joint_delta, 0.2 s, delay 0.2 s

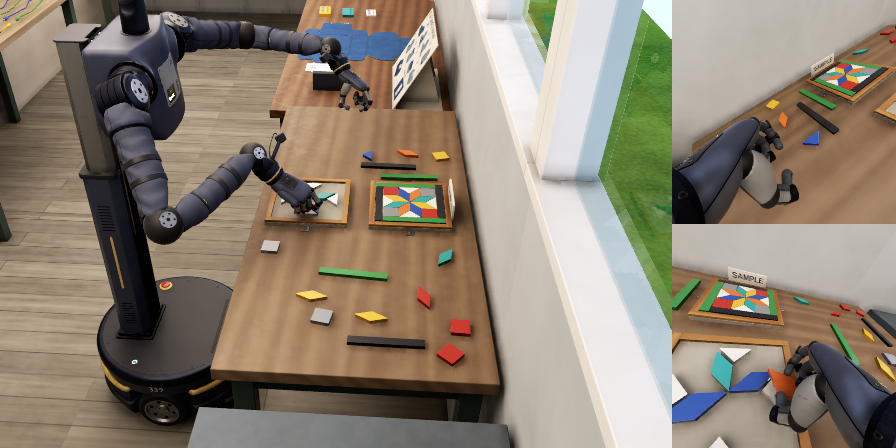R joints 26 41 -49 121 10 -80 90, 507 -158 40, 18 29 -94, 89 -44 3, 15, tips 18 25 107, 18 66 108, 6 45 63, -10 43 56, -22 42 51. L joints 57 58 -59 82 89 -49 5, 621 301 113, -5 -33 -94, -96 26 -4, 19, tips 17 -23 106, 17 -70 108, 6 -44 74, -10 -40 66, -22 -39 59. Torso joints 732. Base. Camera 689 -1705 1095, -5 81 -58, 100 6 0

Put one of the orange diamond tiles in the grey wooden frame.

R575413430411568601352485t500506497i501492496m500500500r500500500l500500500 L499500500500500501500501t500500500i500500500m500500500r500500500l500501499 T501 B500500500
